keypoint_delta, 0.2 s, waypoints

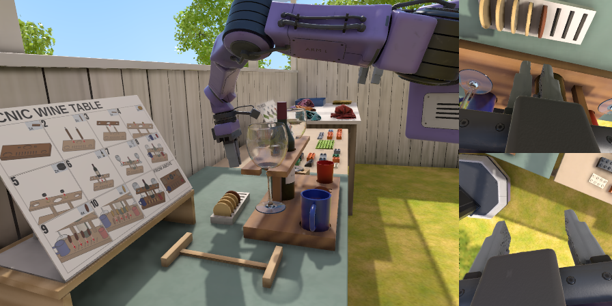R 502 28 1121, -21 98 -4, -17 1 98, 70. L 4 241 873, 16 99 -5, 31 0 95, 14. Base. Camera 1153, -1 24 97, 100 5 0

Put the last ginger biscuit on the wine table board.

R500500500500499499500500499 L484543511498499495501499503 B500500499
